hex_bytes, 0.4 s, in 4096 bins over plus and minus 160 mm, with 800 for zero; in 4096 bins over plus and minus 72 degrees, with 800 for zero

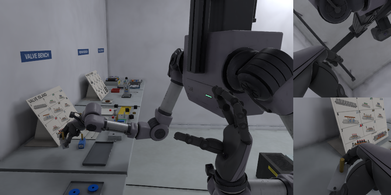R -398 458 940, -43 85 -29, -56 0 83, 64, tips 16 8 124, 24 87 125, 5 87 125, -12 43 56, -28 40 50. L 106 131 390, -78 -62 -4, -62 78 -4, 96, tips 15 12 123, 26 -105 124, 5 -106 125, -16 -106 122, -40 -102 103. Base. Camera 545, 0 24 97, 100 -1 0

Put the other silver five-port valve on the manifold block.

8398067A68E67FB6827BC800800800800800800800800800800800800800800800800800800800800800000800800800800800800800800800800800800800800800800800800
